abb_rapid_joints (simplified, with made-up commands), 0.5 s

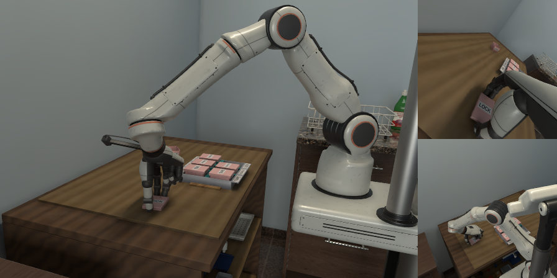R joints -31 36 96 -60 82 109, 590 170 30, 0 0 -100, 15 -99 0, 81, tips 21 14 177, 34 116 178, 9 116 178, -14 57 93, -30 55 84. Torso joints 502. Base. Camera 153 1012 459, 30 -92 -25, -95 -32 4
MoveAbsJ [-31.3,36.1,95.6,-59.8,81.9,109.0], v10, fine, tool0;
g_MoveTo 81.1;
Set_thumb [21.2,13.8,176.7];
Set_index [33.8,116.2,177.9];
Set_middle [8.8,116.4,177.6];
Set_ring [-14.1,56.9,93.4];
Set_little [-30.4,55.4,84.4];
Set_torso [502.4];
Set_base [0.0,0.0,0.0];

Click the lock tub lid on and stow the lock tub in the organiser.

MoveAbsJ [-31.3,36.2,95.7,-59.5,81.6,109.0], v10, fine, tool0;
g_MoveTo 62.3;
Set_thumb [21.2,19.4,176.7];
Set_index [33.0,112.2,178.1];
Set_middle [8.7,112.3,177.8];
Set_ring [-14.1,56.9,91.3];
Set_little [-29.4,55.4,82.4];
